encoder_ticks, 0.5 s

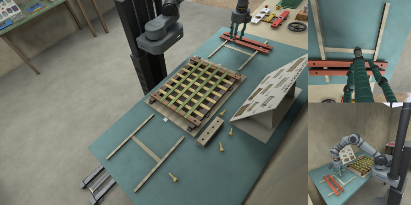R joints -89 58 44 85 -16 60 59, 427 375 70, -1 -1 -100, -69 -72 1, 56. Torso joints 764. Base. Camera 900 -693 869, -53 33 -78, 70 69 -18
1037,2706,2554,3018,1866,2727,2714,56,764,0,0,2048

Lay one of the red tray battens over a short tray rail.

1085,2603,2679,2801,1836,2833,2928,56,765,0,0,2048
